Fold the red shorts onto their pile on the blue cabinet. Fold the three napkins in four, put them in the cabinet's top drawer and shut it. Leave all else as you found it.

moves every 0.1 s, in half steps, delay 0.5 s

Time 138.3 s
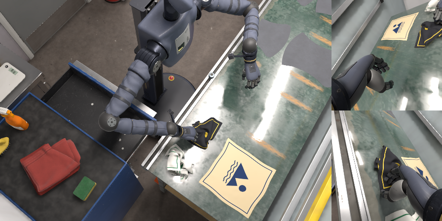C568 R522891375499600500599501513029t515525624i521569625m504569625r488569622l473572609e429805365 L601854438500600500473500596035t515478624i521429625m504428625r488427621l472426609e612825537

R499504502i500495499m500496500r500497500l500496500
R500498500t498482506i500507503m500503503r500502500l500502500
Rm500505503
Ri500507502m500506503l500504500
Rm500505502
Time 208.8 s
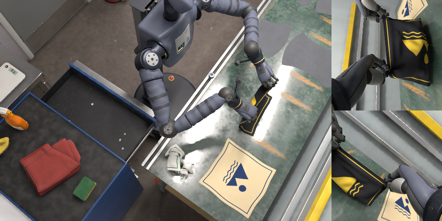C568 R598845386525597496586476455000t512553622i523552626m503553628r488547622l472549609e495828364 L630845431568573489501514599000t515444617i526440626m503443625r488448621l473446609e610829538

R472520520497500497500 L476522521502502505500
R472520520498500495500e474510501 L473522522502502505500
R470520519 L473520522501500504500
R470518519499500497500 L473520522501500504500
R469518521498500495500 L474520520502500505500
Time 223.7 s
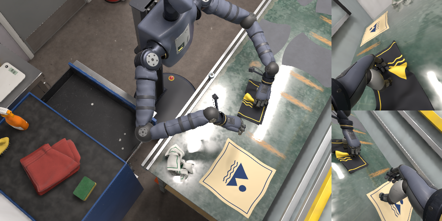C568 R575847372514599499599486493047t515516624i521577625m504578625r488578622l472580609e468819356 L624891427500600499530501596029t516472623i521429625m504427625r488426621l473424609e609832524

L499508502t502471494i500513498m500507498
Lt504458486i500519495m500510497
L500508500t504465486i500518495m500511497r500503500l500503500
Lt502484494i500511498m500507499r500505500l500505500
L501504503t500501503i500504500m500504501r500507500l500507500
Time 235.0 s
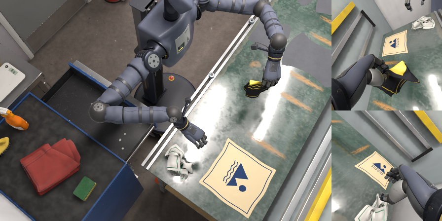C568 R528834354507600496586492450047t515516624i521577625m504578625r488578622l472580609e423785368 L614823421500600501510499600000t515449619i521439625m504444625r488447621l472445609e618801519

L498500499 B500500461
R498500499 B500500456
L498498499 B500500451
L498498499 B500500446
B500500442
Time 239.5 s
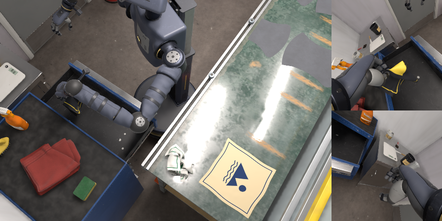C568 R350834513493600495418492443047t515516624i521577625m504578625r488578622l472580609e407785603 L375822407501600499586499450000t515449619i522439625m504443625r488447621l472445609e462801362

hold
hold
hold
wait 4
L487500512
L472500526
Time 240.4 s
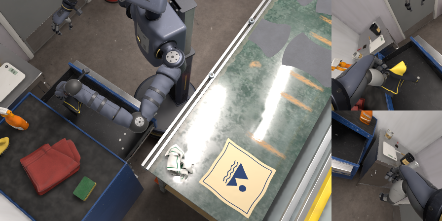C568 R350834514493600495418492443047t515516624i521577625m504578625r488578622l472580609e408785603 L375823407501600499586499449000t515449619i522439625m504443625r488447621l472445609e462802362

R499500502 L455502543500502500500
L445504553500504500500
L439506559
L436510560499502502500
R501500498 L441512558499502502500
L445514553501502503500
L449518548501504503500
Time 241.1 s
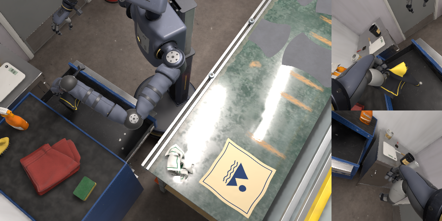C568 R350834514493600495418492443047t515516624i521577625m504578625r488578622l472580609e408785603 L368823414501600499586499448000t515449619i522439625m504443625r488447621l472445609e455801366

L455522543
L461522539499502502500e468496542
L465524534499502502500
L469524527501504503500
L475528523
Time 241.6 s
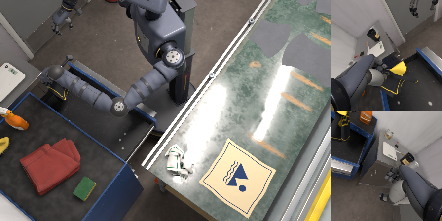C568 R350834514493600495418492443047t515516624i521577625m504578625r488578622l472580609e408785603 L352826429501600500584499446000t515449619i522439625m504443625r488447621l472445609e440801380

L481530517500502500500
L487532512500502500500
L493534508501502503500
L497538503501502503500
L503550499502502505500i498525489
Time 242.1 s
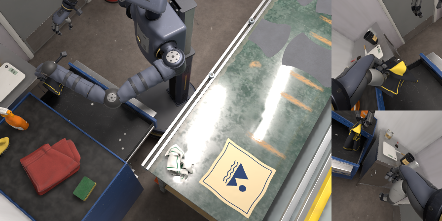C568 R350834514493600495418492443047t515516624i521577625m504578625r488578622l472580609e408785603 L342833439500600500583500444000t515449619i522439625m504443625r488447621l472445609e432801391

L506562496504500506500
L515560488507500511500
L526552481510500514500t505474483
L537544473511500517500e553548445
L542536470513500517500
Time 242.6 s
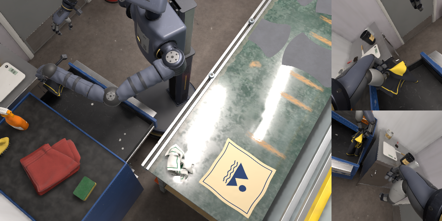C568 R350834514493600495418492443047t515516624i521577625m504578625r488578622l472580609e408785603 L339842442499600501582501442000t515449619i522439625m504443625r488447621l472445609e430806396

L545532467512500515500m501511495l500501500
L546532465512500515500
L545536469510500514500
L542538470509500512500
L540540470509500512500
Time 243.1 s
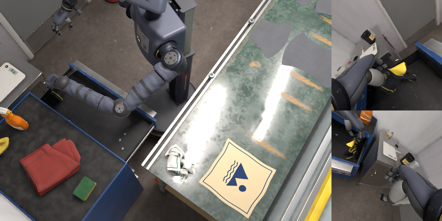C568 R350834514493600495418492443047t515516624i521577625m504578625r488578622l472580609e408785603 L345857437487599508580515443000t516449619i523440626m504443625r488447621l472445609e440819387

L540540470509500510500
L542538470507500509500
L542536470506502508500
L540532472506502506500
L537524475504500506500
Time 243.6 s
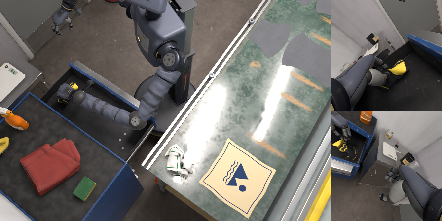C568 R350834514493600495418492443047t515516624i521577625m504578625r488578622l472580609e408785603 L356866429474595517577531445000t516449619i523440626m505443625r488447621l472446609e457831375

L528518480502500505500
L522512486
L511506493
hold
hold
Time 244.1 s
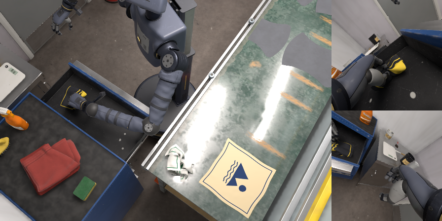C568 R350834514493600495418492443047t515516624i521577625m504578625r488578622l472580609e408785603 L367876421467591524574541447000t516449619i523440626m505443625r488447621l472446609e473838370

hold
Lt504476485i496524490m500510495
Lt503482490i497520492m500508496
L501500498t502485492i496518493m500507496
Lt501493497i493512496m500505498r500499500l500498500
L503500497t501508503i496505498m500500499r500495500l500494500
L506500496t500518505i497499499m501496500r500492500
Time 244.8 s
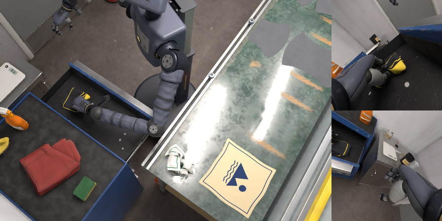C568 R350834514493600495418492443047t515516624i521577625m504578625r488578622l472580609e408785603 L371878419465591524574542447000t516449619i523440626m505444625r488447621l472446609e479839369

L508500496t501520505i497499499m501496500l500494500
L508500494t501523505i498495500m501493501r500493500l500493500
L508500494t500511502m500495501
L511498493t500507500i500494500m500494500r500494500l500493500
L513498492t500501499m500497499r500496500l500496500
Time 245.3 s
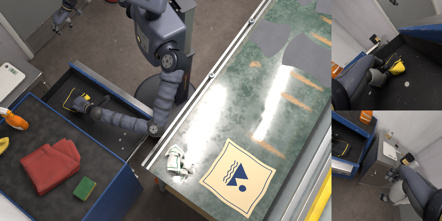C568 R350834514493600495418492443047t515516624i521577625m504578625r488578622l472580609e408785603 L371878419466591524574542447000t514448619i523441626m503443625r488446621l473444609e480839369

L517496489t500503500i500494500m500495500r500494500l500494500
L520494486i500496500e517488487
L521490484t500505500i500494500m500494500r500494500l500494500
L521484484i500497500m500497500r500497500l500497500
L524474485496500492500t500506500i500494501m500494500r500494500l500494500
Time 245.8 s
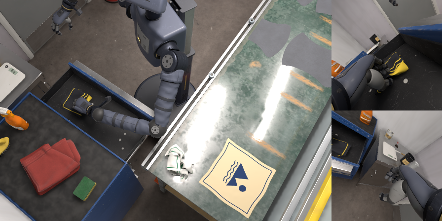C568 R350834514493600495418492443047t515516624i521577625m504578625r488578622l472580609e408785603 L373878417465591524574542447022t515473625i521436625m504435626r488436621l473434609e482839368

L526460488492498487500t500504500i500497500m500497500r500497500l500497500
L519446490490498486500t500506500i500495500m500494500r500495500l500494500
L513440494490498486500t500504500
L506438500491492484500i500497500r500497500
L501438504491486484500
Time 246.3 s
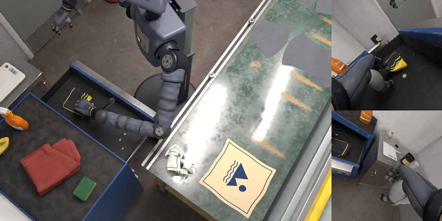C568 R350834514493600495418492443047t515516624i521577625m504578625r488578622l472580609e408785603 L379875413465591524574542447034t515477624i521429625m504429625r488428621l473426609e487836365

L497438508491484484500
L498436512493486485500
L498438512493486485500
L496444511492488487500
L494456511494490492500
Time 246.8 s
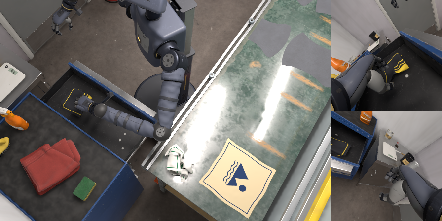C568 R350834514493600495418492443047t515516624i521577625m504578625r488578622l472580609e408785603 L384862411477596515580528447046t515484624i521423625m504422625r488422621l473420610e486826359

L495470509496494494500
L498484506
hold
hold
hold
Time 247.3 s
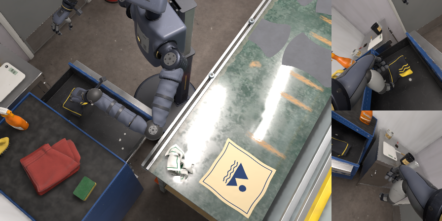C568 R350834514493600495418492443047t515516624i521577625m504578625r488578622l472580609e408785603 L383845413489599505589512457047t515484624i521422625m504422625r487422621l473419610e476818359

B500500501
B501500505
L500500500500498500500 B501500512
B502500519
B503500525
L503500497 B504500531
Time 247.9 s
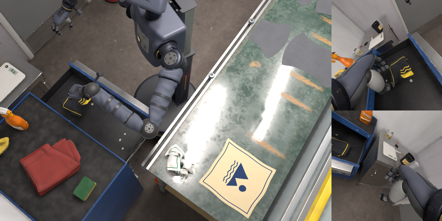C568 R350834514493600495418492443047t515516624i521577625m504578625r488578622l472580609e408785603 L383841414492600503591509459047t515484624i521422625m504422625r487422621l473419610e473815359

R499500497 B504500537
B505500542
R501498498 B506500548
B506500553
B506500558
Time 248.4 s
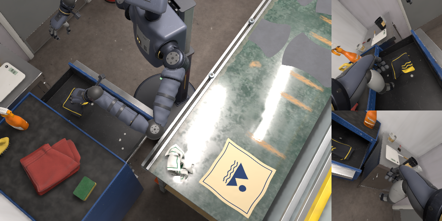C568 R348834504494600495422492438047t515516624i521577625m504578625r488578622l472580609e401785598 L387841407492600503594509466047t515484624i521422625m504422625r487422621l473419610e479815358

R503500499 B507500562
B508501567
L501500498 B508501571
R501500498 B509501574
B509501576
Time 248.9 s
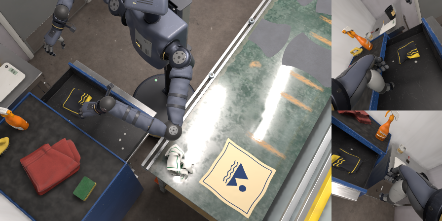C568 R345834477495600494434492425047t515516624i521577625m504578625r488578622l472580609e382785580 L401841388491600501598509483047t515484624i521422625m504422625r487422621l473419610e499815357

B509501579
B509501581
B510501583
B510501584
B510501584
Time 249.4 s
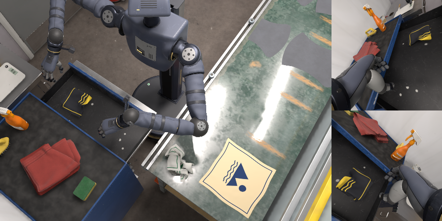C568 R350834437497600492456492411047t515516624i521577625m504578625r488578622l472580609e359786547 L427841366491600499599509509047t515484624i521422625m504422625r487422621l473419610e530815361

L502500501 B510501585
B510501585
B509501584
B509501582
B509501581
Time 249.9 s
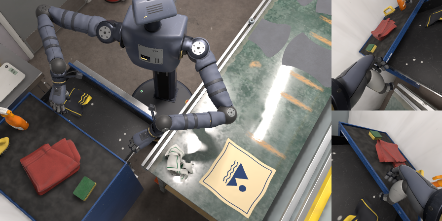C568 R370834393499600492486492401047t515516624i521577625m504578625r488578622l472580609e344786501 L465841349492600496592509539047t515484624i521422625m504422625r487422621l473419610e563815376

B509501579
B509501577
B509501573
B508501570
B507501566
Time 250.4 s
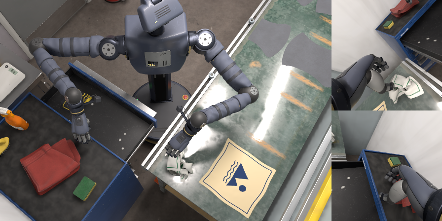C568 R402834357502600492517492402047t515516624i521577625m504578625r488578622l472580609e344786451 L506841345494600494575509566047t515484624i521422625m504422625r487422621l473419610e592815402

B507501562
B507501557
L498498499 B506501553
B505501547
R497500501 B505501542
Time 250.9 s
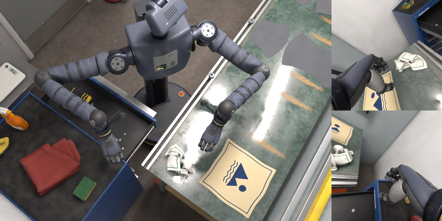C568 R439834334504600493544492411047t515516624i521577625m504578625r488578622l472580609e357786408 L542842353496600492553509584047t515484624i521422625m504422625r487422621l473419610e609815431

B504501536
B503501531
L498500499 B502501525
B502501519
B501501512
